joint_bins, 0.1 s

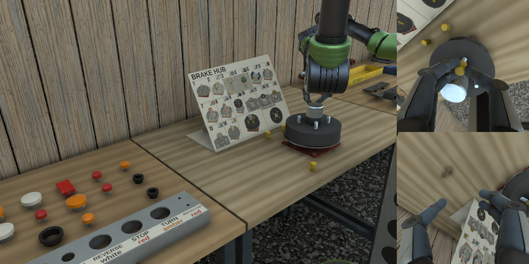R joints 0 -8 117 -24 -76 -143, 457 -261 202, 0 0 -100, -80 60 0, 59, tips 0 -39 145, 12 38 146, -12 37 146. L joints -46 0 100 29 -93 106, 329 -81 146, 10 15 -98, -55 -81 -18, 5, tips 0 10 142, 12 -12 146, -12 -12 146. Torso joints 837. Base. Camera -415 961 618, 74 -52 -43, -59 -81 -5

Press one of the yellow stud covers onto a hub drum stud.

128 128 128 128 128 128 121 128 128 128 128 128 128 128 128 128 128 128 125 128 131 127 0 128 128 128 128 128 128 128 128 128 128 128 128 128
